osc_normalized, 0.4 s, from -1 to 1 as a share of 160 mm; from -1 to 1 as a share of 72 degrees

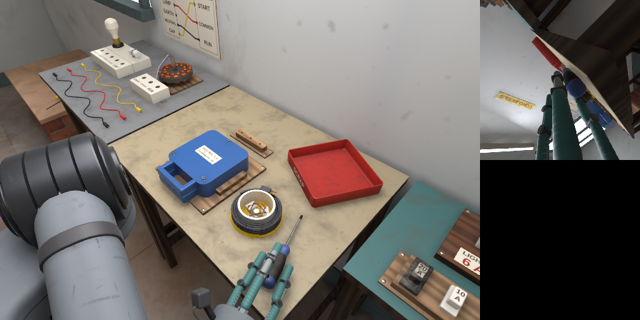R 388 -207 47, 99 -8 -10, -10 2 -100, 54. Base. Camera 106 -282 594, 65 33 -68, 42 -91 -4

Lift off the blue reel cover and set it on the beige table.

[0.118, 0.023, 0.402, -0.213, 0.179, 0.052, 0.22, 0.000, 0.000, 0.000]
